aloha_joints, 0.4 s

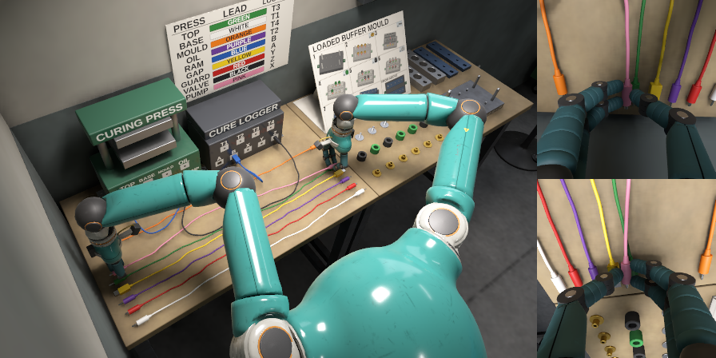R joints 121 88 -90 111 101 -82 54, 489 -302 40, -1 -2 -100, 99 -11 -1, 7, tips 0 -12 145, 12 12 146, -12 11 146. L joints 138 4 116 99 77 80 110, 509 391 40, -2 2 -100, -100 -1 2, 6, tips 0 12 145, 12 -12 146, -12 -11 146. Torso joints 342. Base. Camera -78 385 1025, 50 -38 -78, -56 -83 5
[2.412, 0.062, 2.025, 1.729, 1.344, 1.400, 1.924, 0.05, 0.000, 0.012, 0.145, 0.012, -0.012, 0.146, -0.012, -0.011, 0.146, 2.107, 1.536, -1.565, 1.933, 1.758, -1.427, 0.941, 0.05, 0.000, -0.012, 0.145, 0.012, 0.012, 0.146, -0.012, 0.011, 0.146, 0.342, 0.000, 0.000, 0.000]

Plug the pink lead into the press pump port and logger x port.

[2.410, 0.064, 2.044, 1.776, 1.354, 1.379, 1.870, 0.00, 0.000, 0.001, 0.140, 0.012, -0.003, 0.143, -0.012, -0.001, 0.143, 2.082, 1.591, -1.570, 2.017, 1.746, -1.400, 1.033, 0.00, 0.000, -0.001, 0.140, 0.012, 0.003, 0.143, -0.012, 0.003, 0.143, 0.343, 0.000, 0.000, 0.000]
